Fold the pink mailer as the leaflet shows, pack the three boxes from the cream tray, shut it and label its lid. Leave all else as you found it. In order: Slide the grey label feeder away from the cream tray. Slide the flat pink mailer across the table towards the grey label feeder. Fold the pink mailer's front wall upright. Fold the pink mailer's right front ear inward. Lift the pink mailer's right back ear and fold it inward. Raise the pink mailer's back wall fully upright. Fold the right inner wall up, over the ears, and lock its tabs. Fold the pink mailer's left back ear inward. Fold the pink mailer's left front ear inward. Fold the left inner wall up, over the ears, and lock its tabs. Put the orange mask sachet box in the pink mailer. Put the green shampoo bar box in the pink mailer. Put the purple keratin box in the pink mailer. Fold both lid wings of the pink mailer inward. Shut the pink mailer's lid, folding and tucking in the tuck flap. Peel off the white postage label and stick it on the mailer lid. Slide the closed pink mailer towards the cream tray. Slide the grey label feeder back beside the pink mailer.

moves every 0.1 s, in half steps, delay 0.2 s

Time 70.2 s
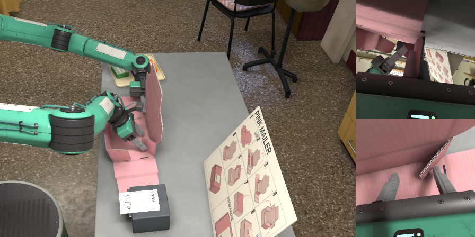C541 R484757508556582509516500401066e446666423 L483757544513538409598507516003e389725625

R458432453498498520500e478446447
R460434443498498518492
R462446433498500512500
R464464424498500508483
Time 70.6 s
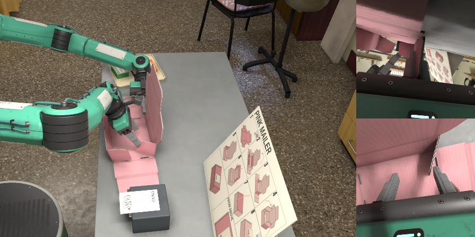C541 R477745501545589508517500401060e442656413 L483757544513538408598507517003e389725625

R467484412500500502500e461492419
R468500406500500498478e456498414
R468504404
R469504410498502498500
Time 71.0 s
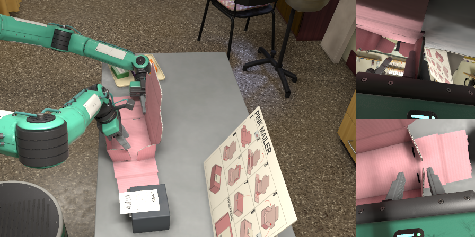C541 R470741483544590508517500401021e434654395 L483757544513538409598507516003e389725625

R480502445
R492502480
R500500500500500500500
R500500502500500500479
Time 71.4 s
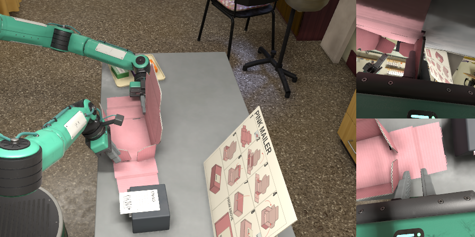C541 R466742471545589507516500401021e427656383 L482757544513539409598507517003e388725625

hold
hold
hold
R500498502
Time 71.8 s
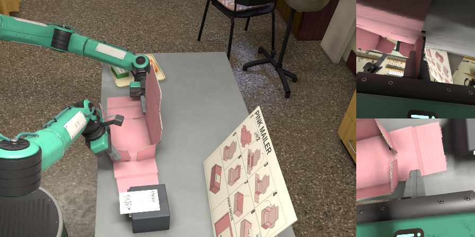C541 R466742471545589507516500401000e427656383 L483757544513539409598507516003e389725625

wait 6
R502500500
hold
hold
R498498502
R496500497501500496500 L498510502
R485510483505498476500 L498504502499500496500
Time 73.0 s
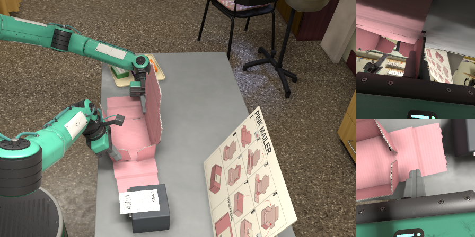C541 R466742471545589507516500401000e427656383 L483757544513539409598507516003e389725625

R472520466507496454500e463586438 L499498504497500495500
R465524460512494441500e447624426 L499494504495500497500
R471526464512496439500e445628436 L498490502491500496500e501502496
R475528471512498439500 L496488501487500495500e495514493
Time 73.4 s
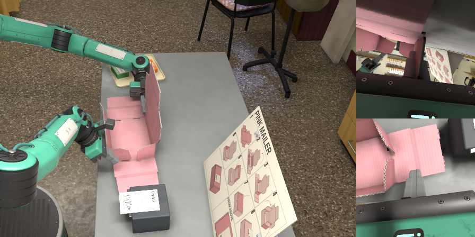C541 R462745467562577511518499402000e420670373 L483756545513537408598506517003e388726625

R484536478512498439500 L497492505487500495500e494522489
R492544488513498435500 L499492506487500495500
R499548494513500435500 L499490504487500495500
R524530505511500445500e511578529 L498494502491500496500
